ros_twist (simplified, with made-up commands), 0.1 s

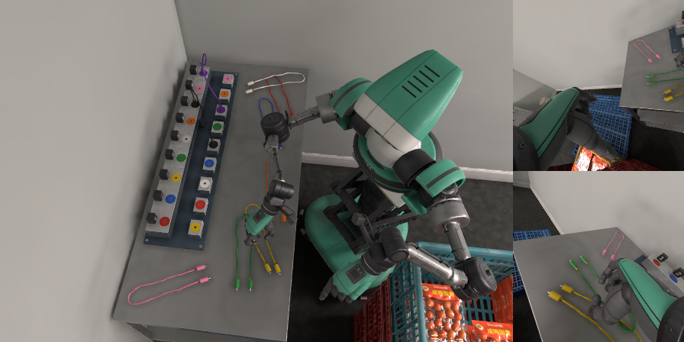R 595 21 100, 1 24 -97, 100 -8 -1, 12, tips 18 28 106, 17 67 108, 6 43 74, -10 40 66, -21 39 59. L 519 310 316, 0 0 -100, -100 0 0, 72, tips 15 12 123, 16 -105 124, 6 -43 74, -10 -40 66, -22 -39 60. Base. Camera 846 467 1412, -25 -45 -86, -86 51 -2

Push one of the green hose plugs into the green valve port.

right_twist: {linear: {x: 0.021, y: 0.144, z: -0.149}, angular: {x: 0.23, y: -0.03, z: -0.01}}
right_gripper: {position: 0.012}
right_thumb: {thumb_x: 0.000, thumb_y: 0.000, thumb_z: 0.000}
right_index: {index_x: 0.000, index_y: 0.000, index_z: 0.000}
right_middle: {middle_x: 0.000, middle_y: 0.000, middle_z: 0.000}
right_ring: {ring_x: 0.000, ring_y: 0.000, ring_z: 0.000}
right_little: {little_x: 0.000, little_y: 0.000, little_z: 0.000}
left_twist: {linear: {x: 0.000, y: 0.000, z: 0.000}, angular: {x: 0.00, y: 0.00, z: 0.00}}
left_gripper: {position: 0.072}
left_thumb: {thumb_x: 0.000, thumb_y: 0.000, thumb_z: 0.000}
left_index: {index_x: 0.000, index_y: 0.000, index_z: 0.000}
left_middle: {middle_x: 0.000, middle_y: 0.000, middle_z: 0.000}
left_ring: {ring_x: 0.000, ring_y: 0.000, ring_z: 0.000}
left_little: {little_x: 0.000, little_y: 0.000, little_z: 0.000}
cmd_vel: {linear: {x: 0.000, y: 0.000}, angular: {z: 0.00}}
